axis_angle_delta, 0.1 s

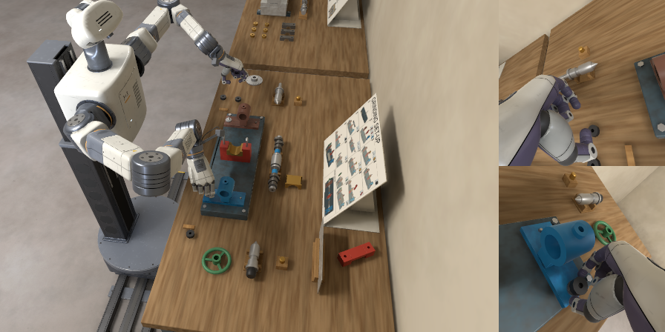R 424 -198 67, 0 0 -100, 51 -86 0, 17, tips 13 26 124, 17 70 125, 7 45 70, -10 42 62, -22 41 56. L 430 343 131, 0 -1 -100, -94 -34 0, 19, tips 17 -23 107, 17 -71 108, 6 -43 75, -10 -40 66, -21 -39 59. Base. Camera 689 -1043 1145, -9 67 -74, 99 14 0

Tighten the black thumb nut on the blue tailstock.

right position: 0.0 0.0 0.0; gripper: 0.9; thumb: -1.6 0.7 0.0; index: 1.5 -0.7 0.0; middle: 0.0 0.0 0.0; ring: 0.0 0.0 -0.1; little: 0.0 0.0 0.0
left position: 0.0 0.0 0.0; gripper: 1.9; thumb: 0.0 0.0 0.0; index: 0.0 0.0 0.0; middle: 0.0 0.0 -0.1; ring: 0.0 0.0 0.0; little: 0.0 0.0 0.0
base: 0.0 0.0 0.0
